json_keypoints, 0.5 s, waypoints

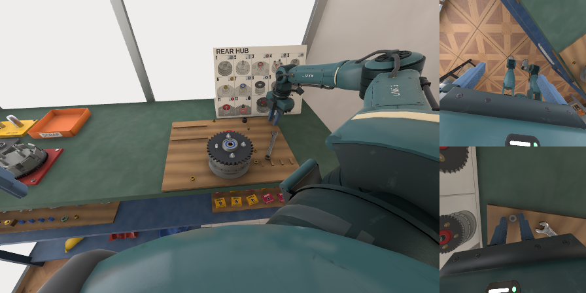R 413 -605 26, 0 0 -100, -98 18 0, 25. L 377 177 261, 0 0 -100, 0 -100 0, 110. Base. Head -38 47. Camera 92 -49 484, 54 -42 -73, -61 -79 0
{"right": {"points": [413.3, -605.5, 146.4, 435.4, -609.5, 26.4, 391.4, -601.4, 26.4]}, "left": {"points": [377.5, 176.7, 380.9, 377.6, 111.7, 260.9, 377.4, 241.7, 260.9]}, "base": [0.0, 0.0, 0.000], "head": [-0.662, 0.814]}

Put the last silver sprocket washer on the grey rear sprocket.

{"right": {"points": [413.2, -605.5, 139.0, 423.1, -607.3, 19.0, 403.4, -603.7, 19.0]}, "left": {"points": [377.4, 176.8, 380.9, 377.5, 111.8, 261.0, 377.3, 241.8, 260.9]}, "base": [-0.2, 0.0, 0.000], "head": [-0.659, 0.813]}
